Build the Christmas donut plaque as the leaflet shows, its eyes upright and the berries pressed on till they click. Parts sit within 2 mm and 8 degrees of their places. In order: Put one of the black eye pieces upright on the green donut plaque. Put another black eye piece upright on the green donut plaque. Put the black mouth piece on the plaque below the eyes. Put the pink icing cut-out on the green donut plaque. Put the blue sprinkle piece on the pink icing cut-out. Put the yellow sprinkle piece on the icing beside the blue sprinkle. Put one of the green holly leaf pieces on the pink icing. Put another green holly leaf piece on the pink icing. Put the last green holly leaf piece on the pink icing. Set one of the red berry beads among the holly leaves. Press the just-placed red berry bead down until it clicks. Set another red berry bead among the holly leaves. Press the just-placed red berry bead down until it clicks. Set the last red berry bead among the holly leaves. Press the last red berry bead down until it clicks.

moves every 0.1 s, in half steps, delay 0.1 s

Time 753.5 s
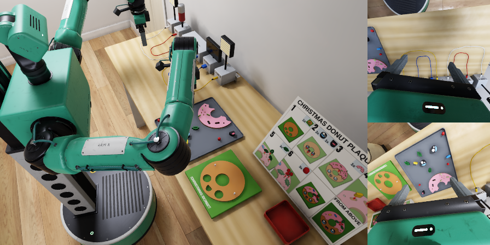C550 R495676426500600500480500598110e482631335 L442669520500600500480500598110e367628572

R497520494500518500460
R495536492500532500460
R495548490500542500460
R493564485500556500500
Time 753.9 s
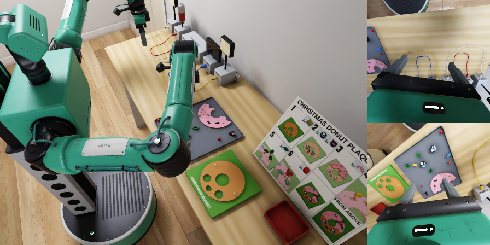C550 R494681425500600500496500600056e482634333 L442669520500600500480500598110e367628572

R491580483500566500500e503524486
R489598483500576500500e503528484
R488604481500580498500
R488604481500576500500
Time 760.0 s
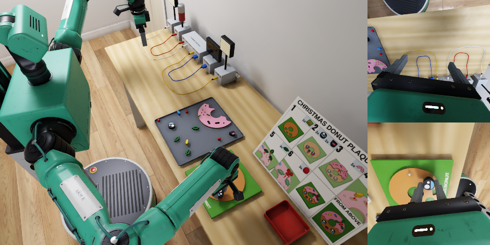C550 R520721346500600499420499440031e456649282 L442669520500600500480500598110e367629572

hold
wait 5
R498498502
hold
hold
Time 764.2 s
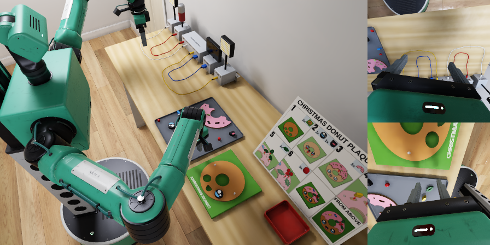C550 R497717389500600500426500433043e470643301 L442669520500600500480500598110e367629572

R429498624502492500500
R431500622500492500500e546490618
R434502613500494500500e536488614
R441504601502494500500
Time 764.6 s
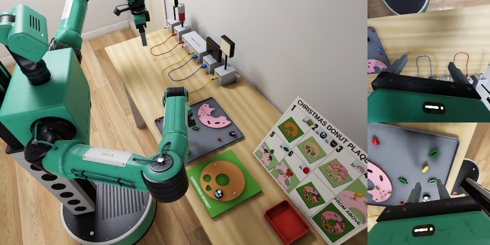C550 R483717415500600499430500429043e481641323 L442669520500600500480500598110e367628572

R453518578502496500500
R465532557502496500500
R479532532
R491520513
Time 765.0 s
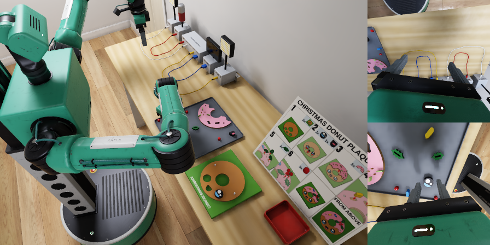C550 R474722431500600500432500427043e486642342 L442669520500600500480500598110e367629572

R496508504
hold
hold
hold
hold
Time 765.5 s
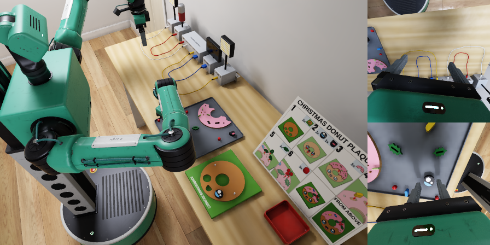C550 R474724432500600500432500427043e486644344 L442669520500600500480500598110e367629572

hold
hold
hold
hold
R500498496
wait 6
R498508498
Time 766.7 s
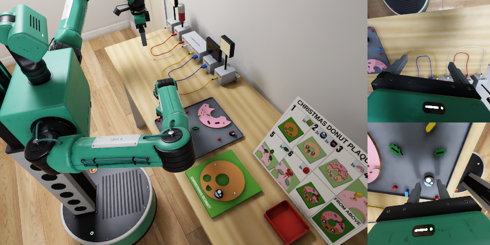C550 R474724432500600500432500427043e486644344 L442669520500600500480500598110e367629572

R496516496
R496520496
R498514498
R500508498
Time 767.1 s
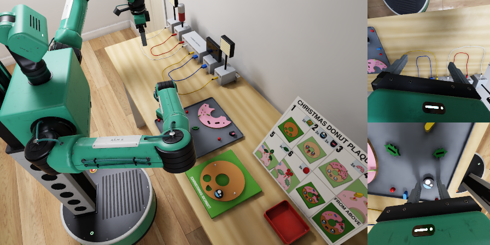C550 R474727432500600500432500427043e487645344 L442669520500600500480500598110e367629572

hold
R498500498
R498498498500500500478
hold
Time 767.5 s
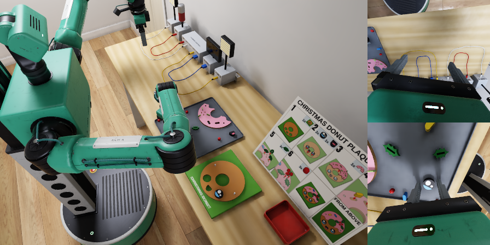C550 R474728432500600500432500427031e487646344 L442669520500600500480500598110e367629572

R498498498
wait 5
R498490498
R501478494500498500500
R508456483500488500500
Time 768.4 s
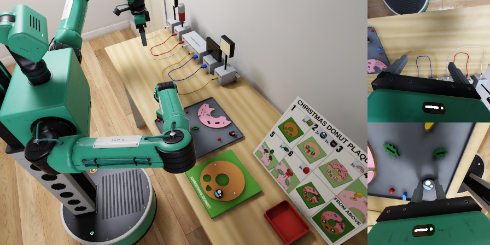C550 R474727432500600500432500427031e487645344 L442669520500600500480500598110e367629572

R517440467500474500500
R529446440500454500500
R541464417500436500500e480488412
R551484402500424502500e475502399
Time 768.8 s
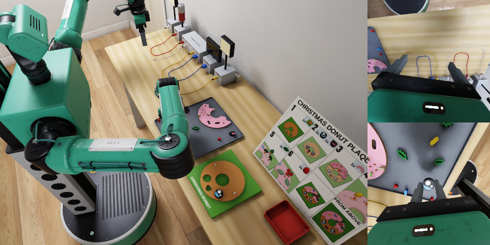C550 R477717425500600500447500415031e485641336 L442669520500600500480500598110e367629572

R555494396500420502500e470510403
R553498396500418500500
R553498396500416498500
R553500396500416500500
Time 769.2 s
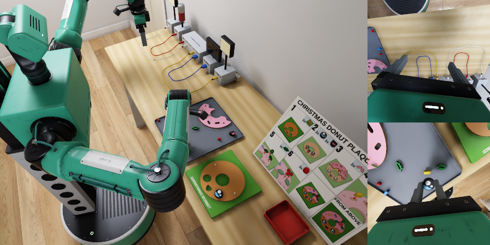C550 R488715405499600500500500400031e478642315 L442669520500600500480500598110e367629572

R555500398500416500500
R555498398500418500500e458510432
R553498398500418500500
R546500408500426500500
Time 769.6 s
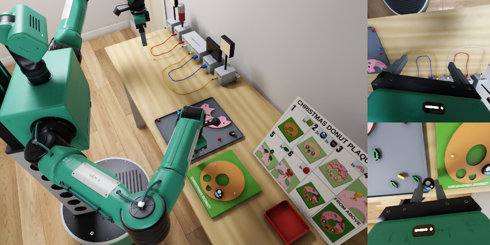C550 R501715381500600500562500421031e467646294 L442669520500600500480500598110e367629572

R541508419500434500500
R531524439500450500500
R522534456500464498500
R512530477500480498500
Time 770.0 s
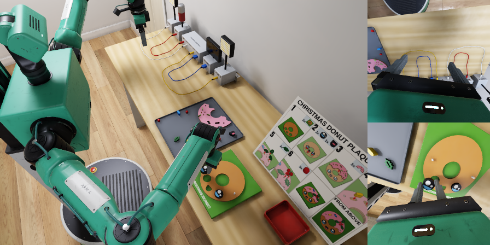C550 R509719366499600500589501454031e461650287 L442669520500600500480500598110e367629572

R505518488500490500500
R500506496
hold
hold
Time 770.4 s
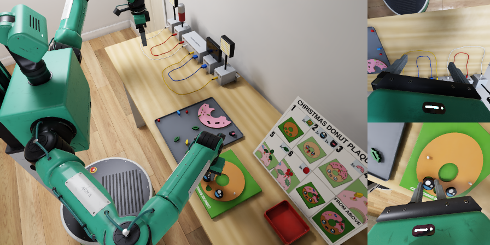C550 R510722363499600500592501461031e461652287 L442669520500600500480500598110e367629572

hold
hold
R498498502
hold
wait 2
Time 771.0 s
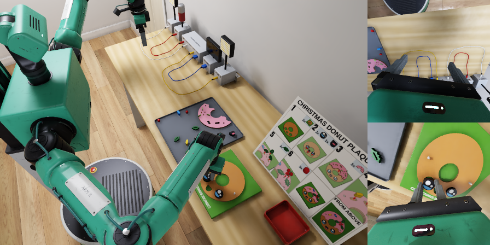C550 R510722364500600500592500461031e461652287 L442669520500600500480500598110e367629572

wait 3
R498502500
R496506500
R498506498
R498504498
R498504500
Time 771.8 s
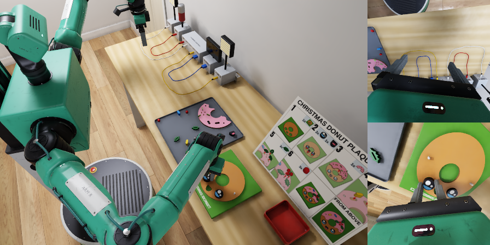C550 R510724363500600500592500460031e461652287 L442669520500600500480500598110e367629572

R498504500
hold
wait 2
R498502500
R498504500
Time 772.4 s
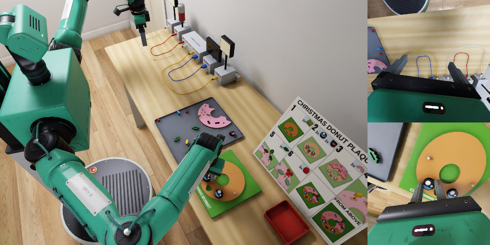C550 R510724363500600500592500460031e461652287 L442669520500600500480500598110e367629572

R498504500
R498500500500502498510
R498498500500502498507
R498498498500500500500
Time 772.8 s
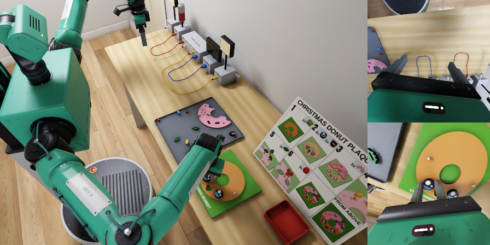C550 R510725364500600500592500460040e461653287 L442669520500600500480500598110e367629572

hold
hold
R498490500e503488506
R500478502e505486508
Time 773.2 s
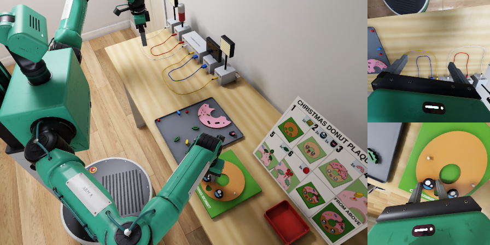C550 R510725363500600500592500460038e461653287 L442669520500600500480500598110e367629572

R507462515500506500500
R517456532500514500500
R535466559500528500500
R551482585500538500500
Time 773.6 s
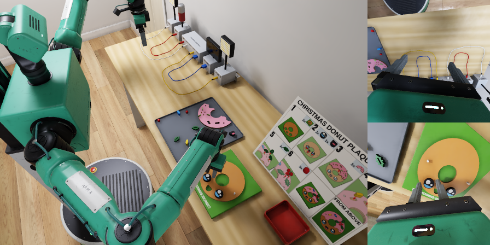C550 R512719367500600500590500456038e463649290 L442669520500600500480500598110e367629572

R563494604500546500500
R568498612498550498492
R568498614500552498500e561494626
R566498612500550498500
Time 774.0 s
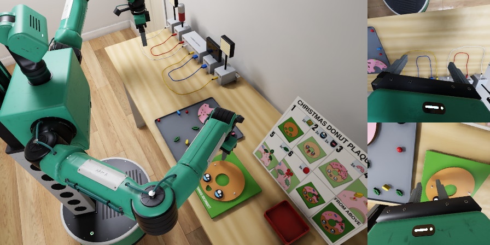C550 R525717386499600500572500430030e476648309 L442669520500600500480500598110e367629572

R561502602500546498500
R554510591500542498500
R544522570500534498500
R530532549500524498500
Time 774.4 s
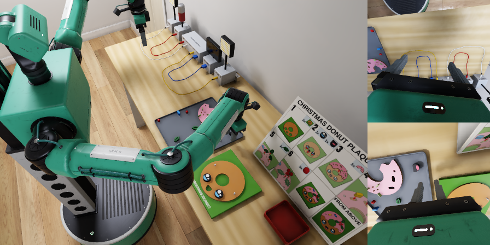C550 R538718408499600499544500410030e485649334 L442669520500600500480500598110e367629572

R518530526502514498500
R509518511
R502506502500502498500
hold
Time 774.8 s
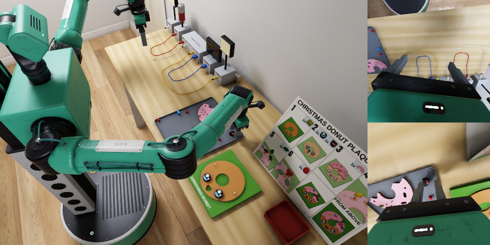C550 R543723416499600500533500406030e487653343 L442669520500600500480500598110e367629572

hold
hold
hold
hold
R498498496
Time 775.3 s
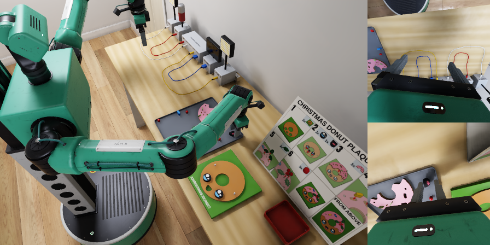C550 R543724416500600500533500406030e487653344 L442669520500600500480500598110e367629572

R499498494
hold
hold
hold
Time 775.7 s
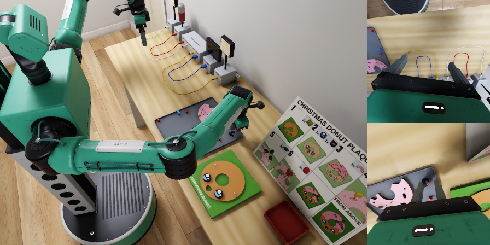C550 R543724415500600500533500406030e487653343 L442669520500600500480500598110e367629572

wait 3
R498506498
R498514498
R498518498
R500514498
R498508498
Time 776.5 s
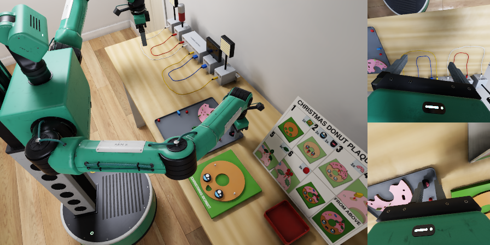C550 R543726415500600500533500406030e487654344 L442669520500600500480500598110e367629572

R498508498500502500500
R498508496500502500480
hold
hold
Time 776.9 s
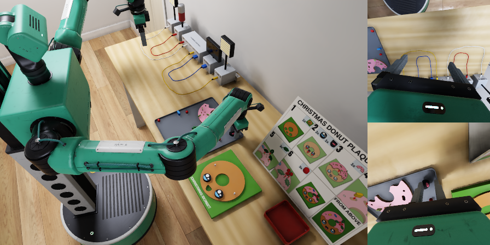C550 R543726416500600500532500405020e487654344 L442669520500600500480500598110e367629572

R498508496
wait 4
R498500498500500500500
hold
hold
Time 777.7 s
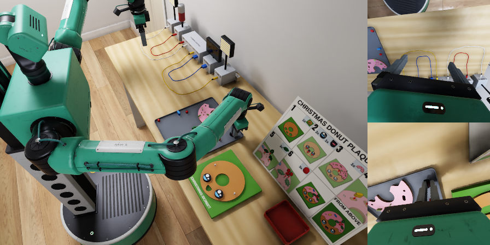C550 R543726416500600500532500405009e487654344 L442669520500600500480500598110e367629572

hold
R498498498
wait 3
R498498498500500500521
hold
hold
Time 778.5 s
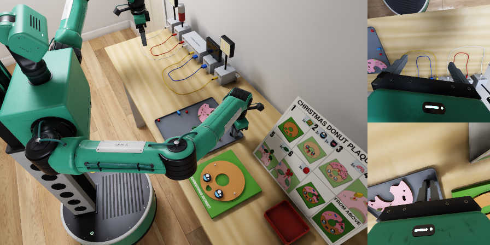C550 R543726416500600500532500405014e487654344 L442669520500600500480500598110e367629572

hold
R498496498
R498492496
R498486496
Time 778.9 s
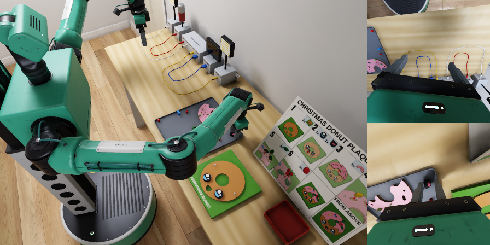C550 R543726416500600500532500405030e487654344 L442669520500600500480500598110e367629572

R498484496
R498486498
hold
R498500498
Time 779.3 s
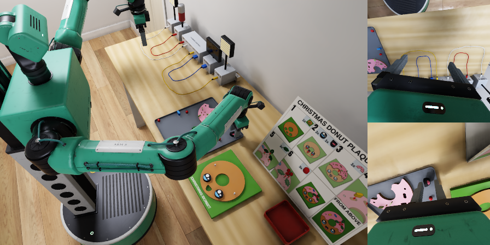C550 R543723415500600500532500405030e487653343 L442669520500600500480500598110e367629572

hold
hold
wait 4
R501506494500504500500
R503512492500506500500
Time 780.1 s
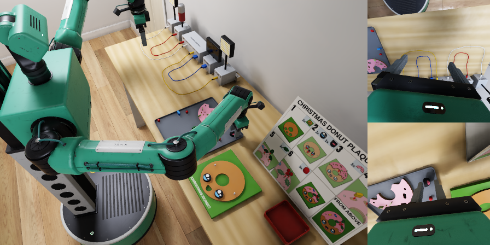C550 R543724415500600500532500405030e487653343 L442669520500600500480500598110e367629572

R501516494500506500500
R498514496
R498508498
hold
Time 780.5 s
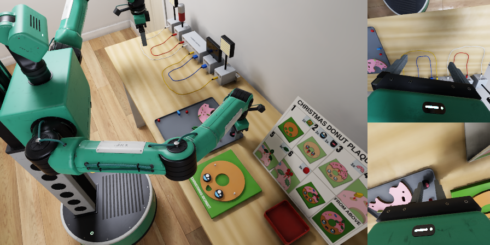C550 R544726415500600500529500404030e487654343 L442669520500600500480500598110e367629572

hold
R498508498500500500479
hold
hold
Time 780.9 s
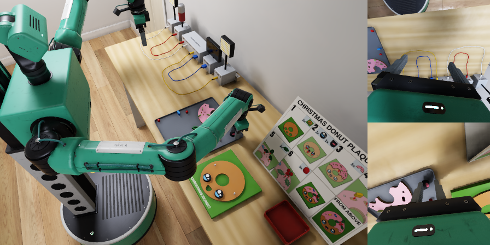C550 R544726415500600501529501404020e487654343 L442669520500600500480500598110e367629572

hold
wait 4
R496496498
R492488499
R490480505
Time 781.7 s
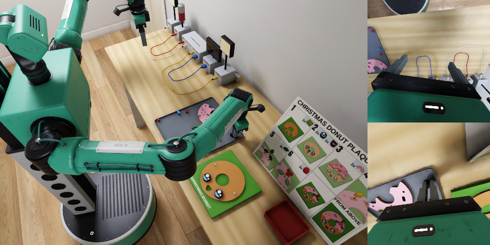C550 R544726415500600500529500404008e487654343 L442669520500600500480500598110e367629572

R487480507500500500522
R490488505
R496500502
hold
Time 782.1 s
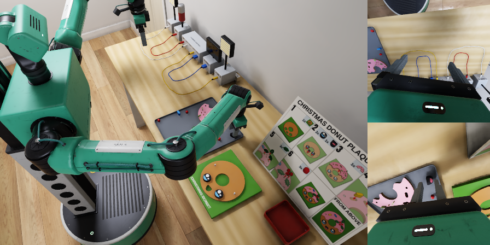C550 R542724416500600500529500404030e487653343 L442669520500600500480500598110e367629572

hold
hold
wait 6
R499506494500506500494
R501514490500510500500
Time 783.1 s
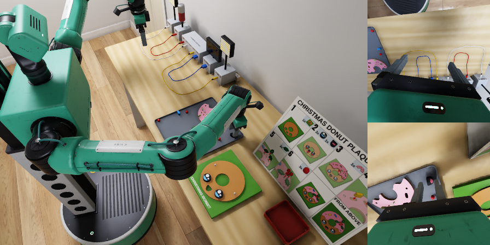C550 R542724416500600500529500404030e487653343 L442669520500600500480500598110e367629572

R501518492500508500500
R498516496
hold
R498502498
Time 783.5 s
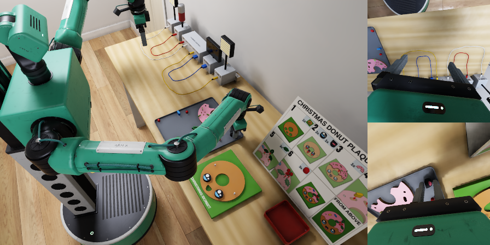C550 R542728415500600500524500403024e487655343 L442669520500600500480500598110e367629572

hold
R498500498500500500486
hold
hold
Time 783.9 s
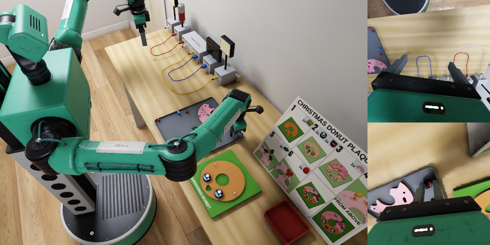C550 R542728415500600500524500403019e487655343 L442669520500600500480500598110e367629572

hold
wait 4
R498490498
R496480496500502500500
R491458483500510498500
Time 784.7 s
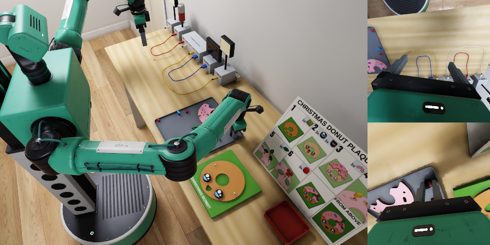C550 R542727415500600500524500403019e487654343 L442669520500600500480500598110e367629572

R483444464500518498500
R470446435500532500500
R456460410500546502500
R447480391500558502500
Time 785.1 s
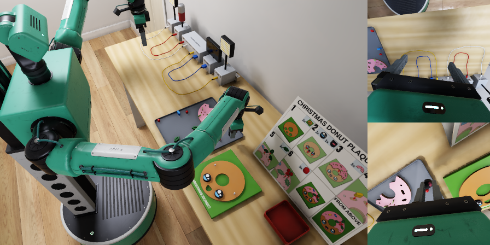C550 R536716404501600500502500400019e484647328 L442669520500600500480500598110e367629572

R442492382500562500500e458484388
R440498378500566500500e448488385
R438498378500566502500e442494388
R440500380500564502500e437500396
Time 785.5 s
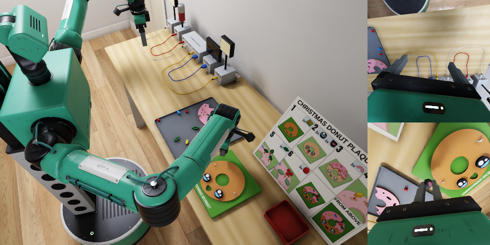C550 R526715383501600500462501407019e476645310 L442669520500600500480500598110e367629572

R444502385500560502500
R449504397500554502500
R457512414500546502500
R467524437498536500500
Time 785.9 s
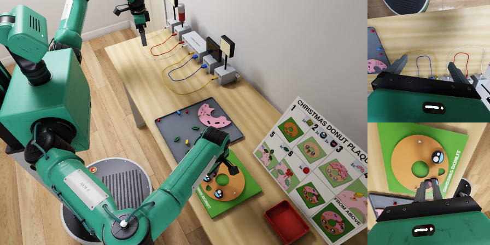C550 R515716361500600501429501430019e462646289 L442669520500600500480500598110e367629572

R478534456498524500500
R488528477500512500500
R495516490500506500500
R496506498
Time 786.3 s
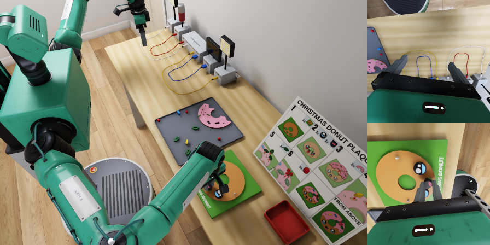C550 R511722353500600500419501442019e455649281 L442669520500600500480500598110e367629572

hold
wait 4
R498498502
hold
hold
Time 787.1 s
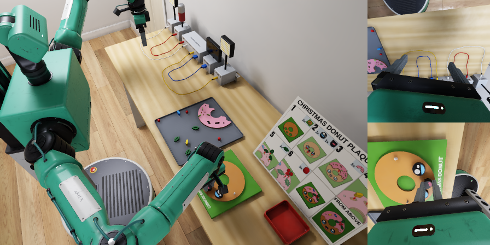C550 R511723353500600500418500442019e455649281 L442669520500600500480500598110e367629572

hold
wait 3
R498500498486500503500
R498502496474498504500
R500504500476498504500
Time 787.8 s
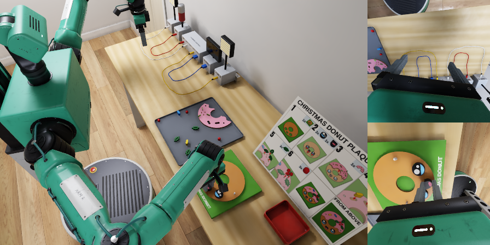C550 R511723353499600491419494442019e458648285 L442669520500600500480500598110e367629572

R498504502484500503500
R498502504e516490520
R499500506
R500500504508500499500
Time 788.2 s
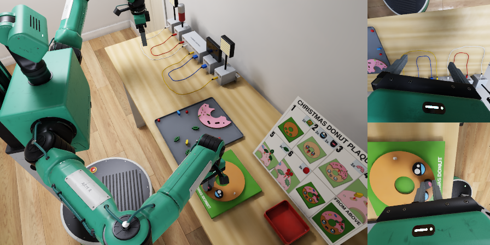C550 R511724353497599484419488443019e462646288 L442669520500600500480500598110e367628572

R498502502516500497500
R498502500522500496500
R498502498522500496500
R498502498516500497500
